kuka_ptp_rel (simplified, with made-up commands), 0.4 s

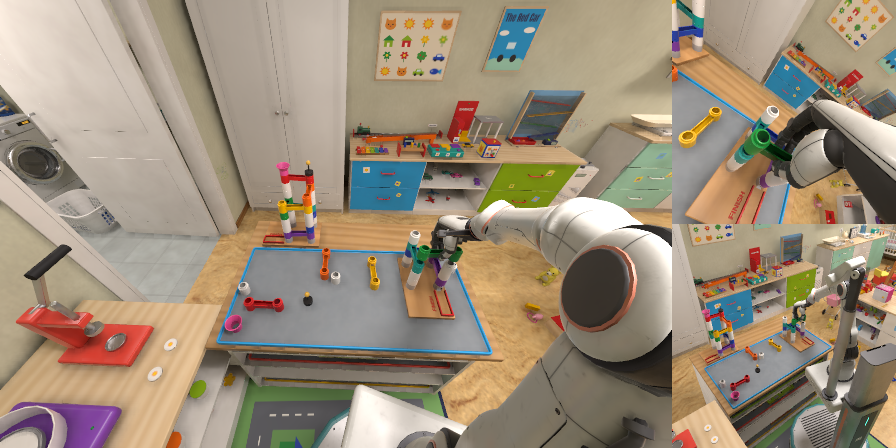R joints 6 10 116 29 27 -58, 635 11 1020, 0 -1 -100, 96 28 0, 17, tips 21 47 176, 34 86 178, 9 86 178, -14 60 79, -31 60 72. Torso joints 557. Base. Camera 20 183 1633, 70 24 -68, 32 -95 0

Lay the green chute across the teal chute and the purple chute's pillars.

PTP_REL {A1 0.01, A2 0.32, A3 0.28, A4 0.98, A5 -0.56, A6 -0.76}
GRIP(2.9)
